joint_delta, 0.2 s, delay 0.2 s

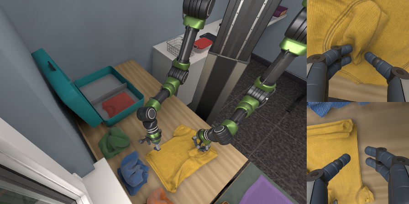R joints 5 8 88 37 -79 112, 547 -199 83, 0 0 -100, -49 -87 0, 26, tips 0 -22 146, 12 21 147, -12 21 147. L joints -19 -5 92 39 -85 92, 395 46 26, 1 2 -100, -25 -97 -2, 22, tips 0 21 146, 12 -18 146, -12 -19 147. Torso joints 718. Base. Camera 909 -42 942, -58 -27 -77, -46 89 3

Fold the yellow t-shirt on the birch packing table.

R500500500500500500501t500500500i500500500m500500500 L477492538498491537504t500501500i500497500m500498500 B500500500
